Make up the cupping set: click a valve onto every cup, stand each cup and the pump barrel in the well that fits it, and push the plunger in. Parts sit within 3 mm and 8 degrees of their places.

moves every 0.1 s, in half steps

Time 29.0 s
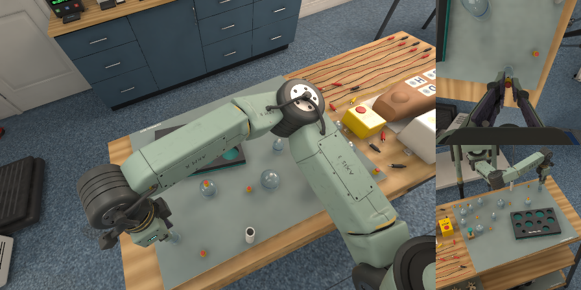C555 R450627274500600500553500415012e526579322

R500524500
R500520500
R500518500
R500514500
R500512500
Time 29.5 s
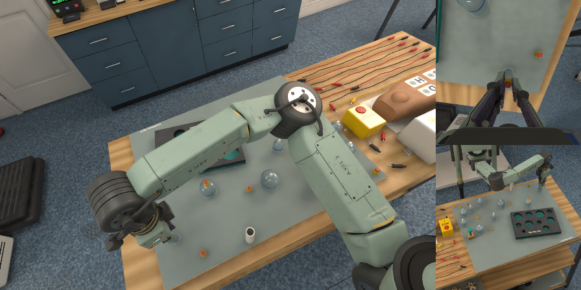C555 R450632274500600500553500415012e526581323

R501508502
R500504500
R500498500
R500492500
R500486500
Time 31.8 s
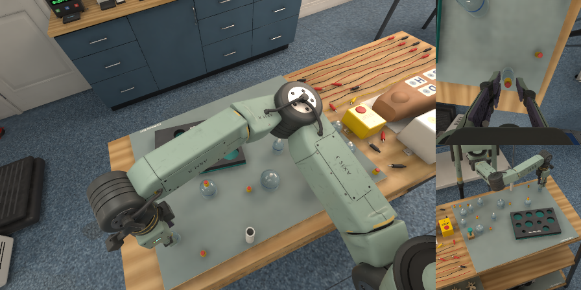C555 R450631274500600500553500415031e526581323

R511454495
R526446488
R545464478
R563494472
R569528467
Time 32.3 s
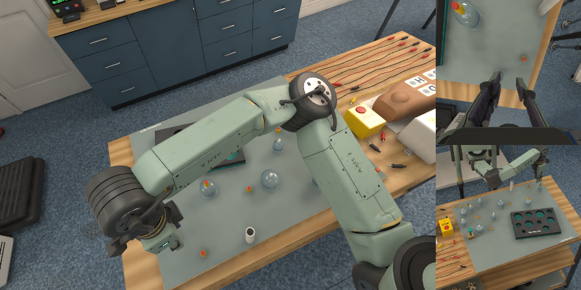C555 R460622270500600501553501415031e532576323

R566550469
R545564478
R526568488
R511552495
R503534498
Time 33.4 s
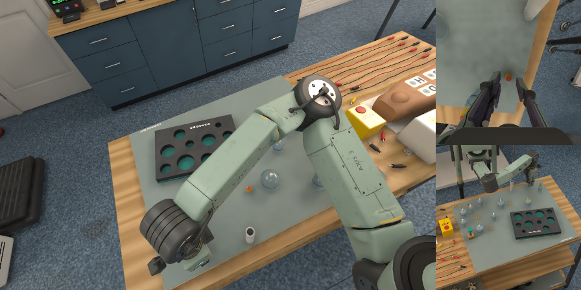C555 R470639265500600500553500415031e536581327

R500520500
R500526500
R500524500
R500520500
R500512500
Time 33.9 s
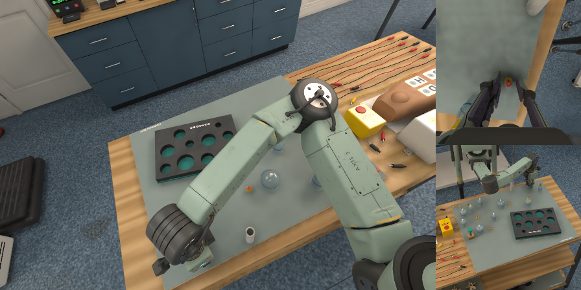C555 R470645265500600500553500415031e535584327

R500506500
hold
hold
R500500500500500500469
hold
hold
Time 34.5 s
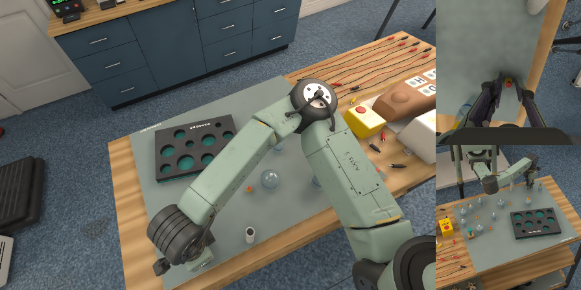C555 R470646265500600500553500415023e535584328

hold
hold
hold
hold
hold
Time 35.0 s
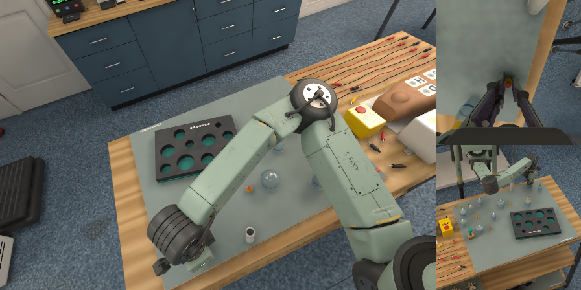C555 R470646265500600500553500415013e535584328

R500498500
R503484501
R507468507
R526454526e539494508
R546446546
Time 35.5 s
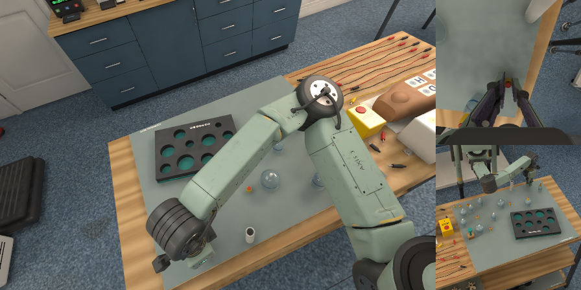C555 R473640267500600501553501415013e539582328

R561446558
R567452564
R569458567
R573460572
R574462571
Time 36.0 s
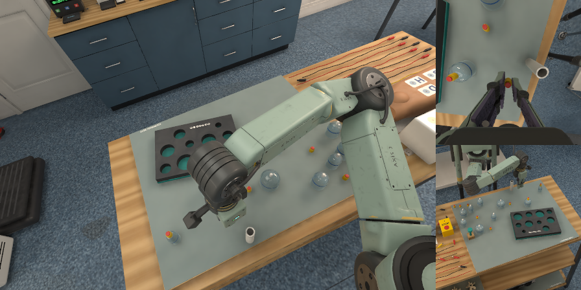C555 R490627285499600500553501415013e566584331

R573464569e609492485
R575468573e613482472
R574472571e609480463
R573478572e599490462
R570486569e593488457
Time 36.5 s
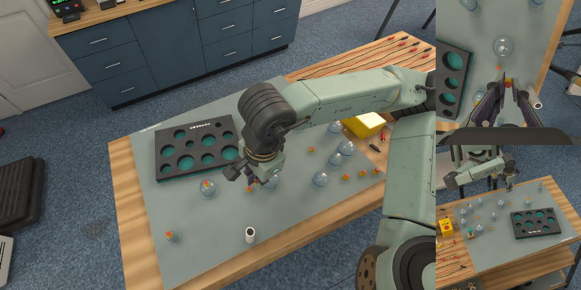C555 R510618303500600500553500415012e595582324

R558506558e574500464
R540524541e546516480
R521528522
R510526508
R502516499
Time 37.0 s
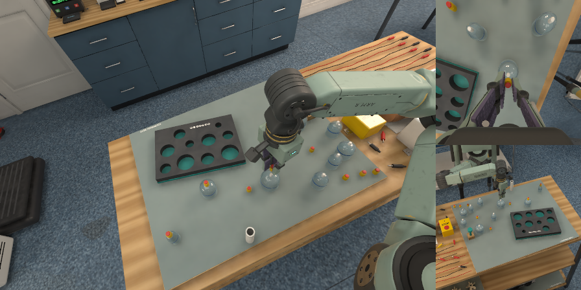C555 R520623313500600500553500415012e607585319

hold
hold
hold
hold
R498512501
R498522501
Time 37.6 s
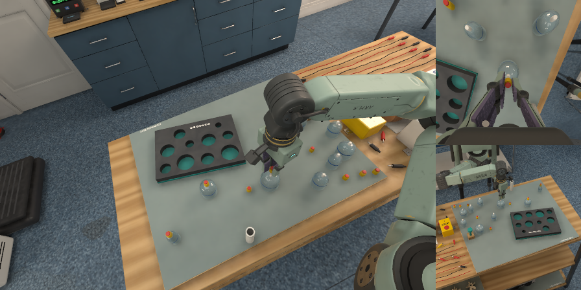C555 R520625313500600500553500415012e607585319

R500528500
R500524500
R500520500
R500516500
R500516500
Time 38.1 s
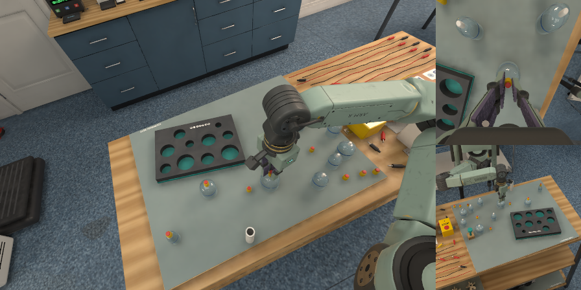C555 R520631313500600500553500415012e608588320

R500514500
R500508500
hold
R500500500
R500494500
R500488500
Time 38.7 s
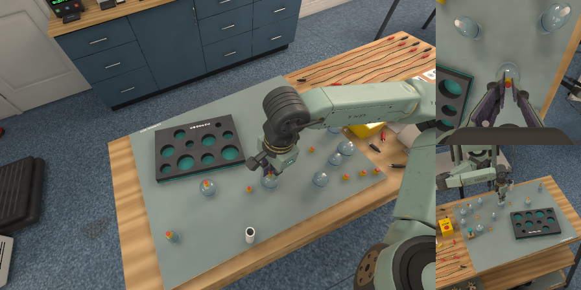C555 R520631313500600500553500415012e608589320

R500484500
hold
R500496500
hold
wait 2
R500506500
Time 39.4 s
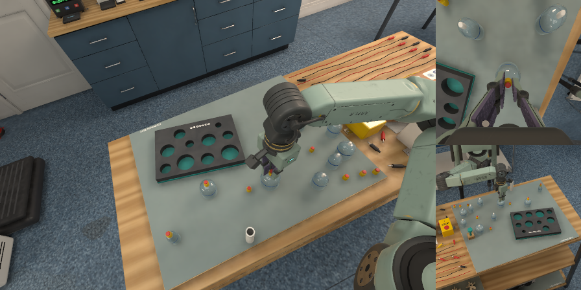C555 R520629313500600500553500415012e608588320

R500512500
R500512500
R500510500500500500518
hold
hold
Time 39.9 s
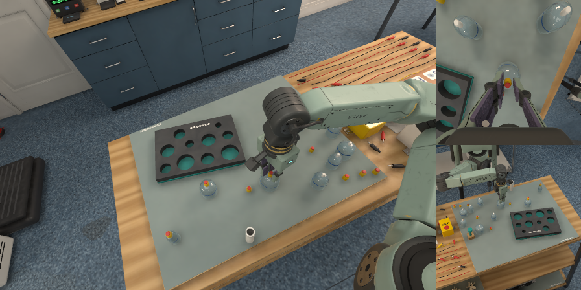C555 R520632313500600500553500415022e608589320

hold
hold
hold
R500498500
R498484501
R496468500
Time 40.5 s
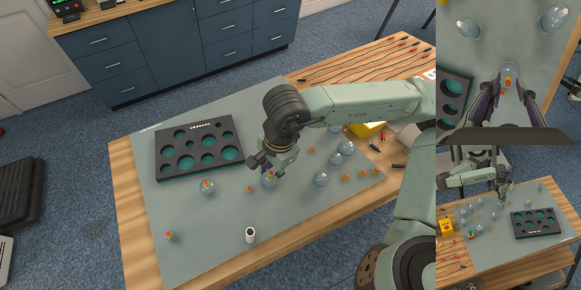C555 R520629313500600500553500415031e608588320

R485462495
R469466489
R449496483
R433528481
R443554485
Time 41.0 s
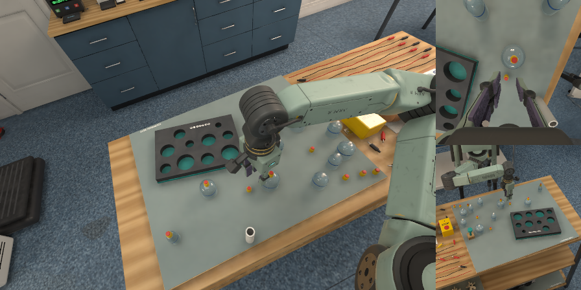C555 R508629309501600500553500415031e597582324

R459564488
R480554491
R493536497
R500516500
hold
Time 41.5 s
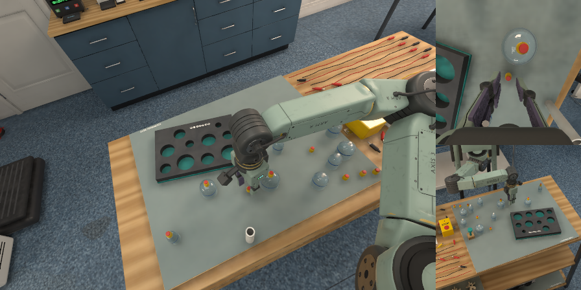C555 R504639308500600500553500415031e591586327

hold
R500500500
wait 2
R500512500
R500522500
R500526500
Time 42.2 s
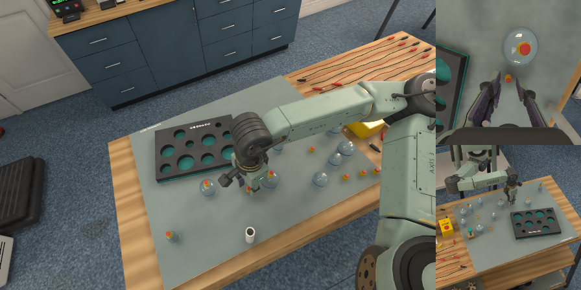C555 R504642308500600500553500415031e592587327

R500524500
R500520500
R500512500
R500506500
hold
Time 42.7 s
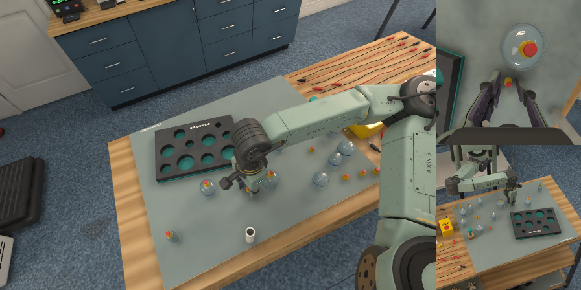C555 R504646308500600500553500415031e592589328

hold
R500500500500500500469
hold
hold
hold
hold
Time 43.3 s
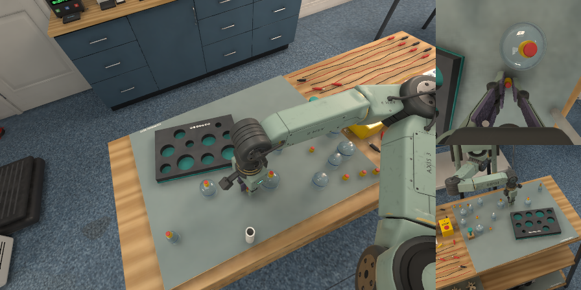C555 R504646308500600500553500415013e592589328

hold
hold
hold
R500496500
R500484500
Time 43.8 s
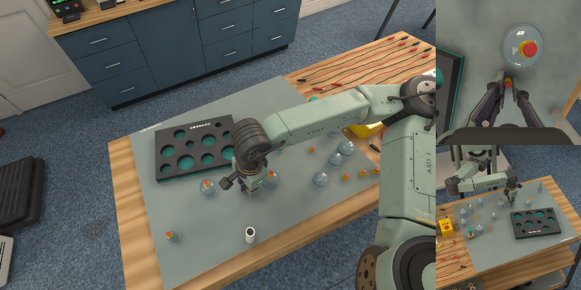C555 R504645308500600500553500415012e592589328

R501468502
R503442505
R510420512
R524418530
R539428549
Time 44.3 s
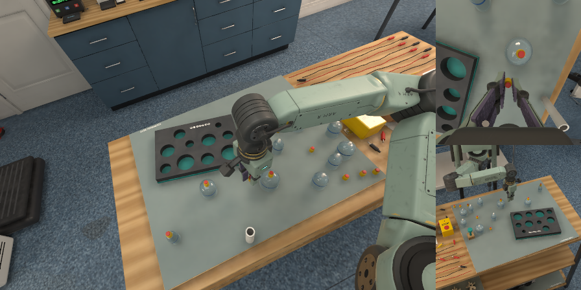C555 R506629311500600500553500415012e595583325

R549440566
R558452575
R560462578e549482466
R559470576e547478465
R558480572e537498476
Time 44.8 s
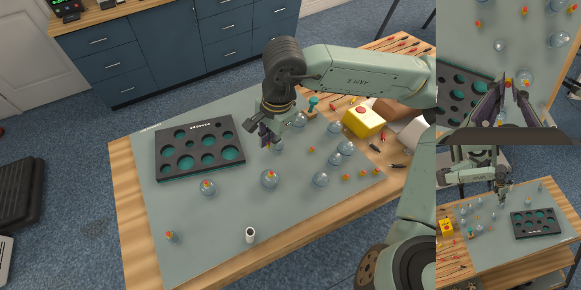C555 R521616330500600500553500415012e607580317

R554496570e532510484
R541522552e528496480
R526540533e523494480
R513540516e515504490
R503530505
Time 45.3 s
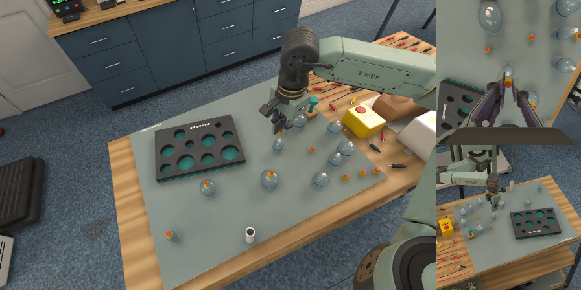C555 R530622342500600500553500415012e613581313

R500514500
hold
hold
hold
hold
R500512500
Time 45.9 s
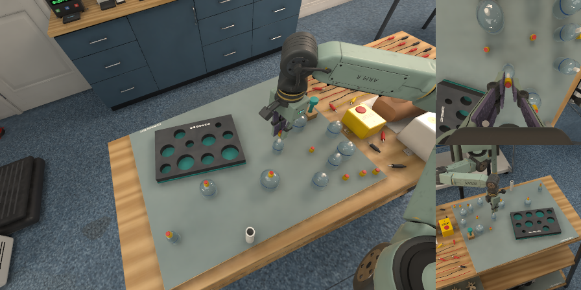C555 R530624342500600500553500415012e614582314

R500522500
R500526500
R500524500
R500520500
R500516500
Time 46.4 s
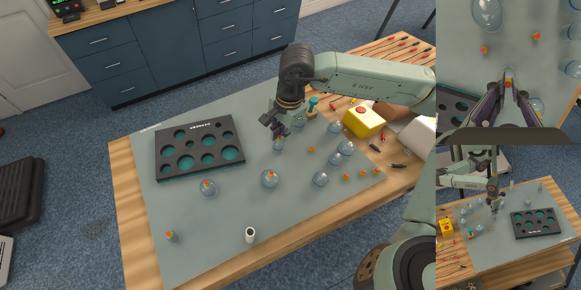C555 R530630342500600500553500415012e615585314

R500514500
R500514500
hold
hold
R500498500
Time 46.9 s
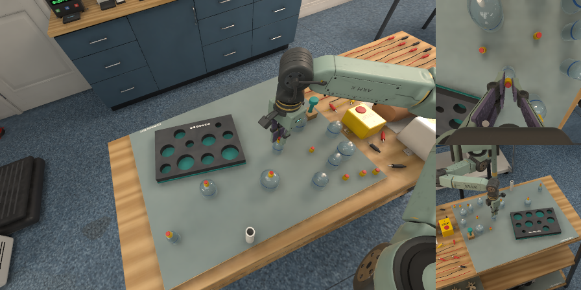C555 R531632342500600500553500415012e615586314

R500492500
R500486500
R500484500
hold
hold
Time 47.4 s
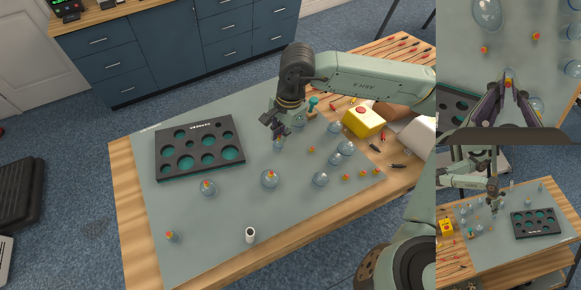C555 R531629342500600500553500415012e615585314

R500500500
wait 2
R500506500
R500514500
R500514500
R500508500500500500518
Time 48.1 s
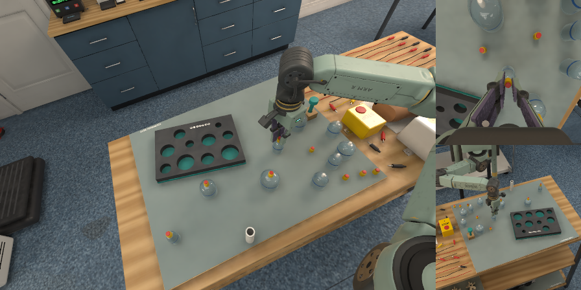C555 R531631342500600500553500415012e615586314

R500504500
hold
hold
hold
hold
R500498500
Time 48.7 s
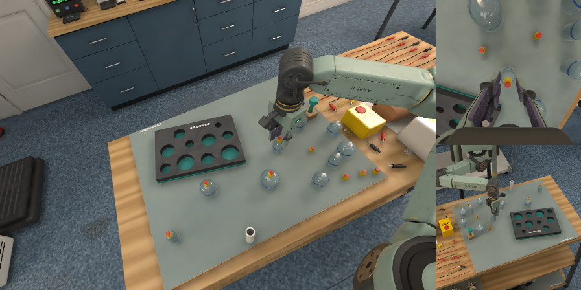C555 R531632342500600500553500415031e615586314

R500486500
R499472503
R501458513
R506456527
R510472553
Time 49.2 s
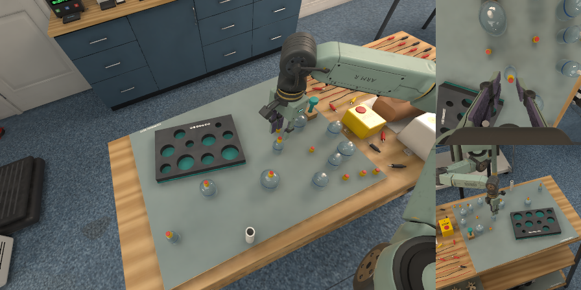C555 R531624345500600500553500415031e613582314

R514498570
R513526572
R512548563
R509564547
R504564524
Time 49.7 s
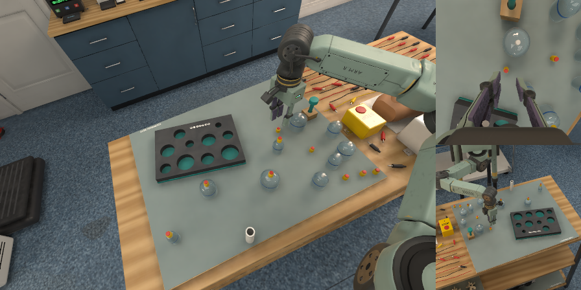C555 R534631362500600499553499415031e611588318

R501550509
R501530502
R500514500
hold
hold
hold
